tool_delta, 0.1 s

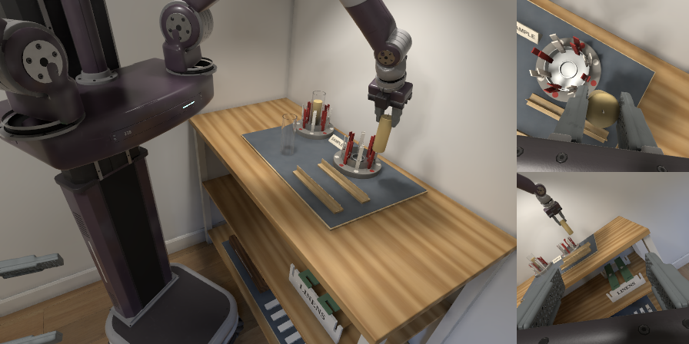R -279 390 244, 93 7 36, 31 38 -87, 94. L 372 360 787, 30 91 30, 71 0 -70, 35. Base. Camera 1408, 1 57 82, 100 -2 0

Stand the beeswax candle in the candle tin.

R500500500500500500500 L526459510503500494490
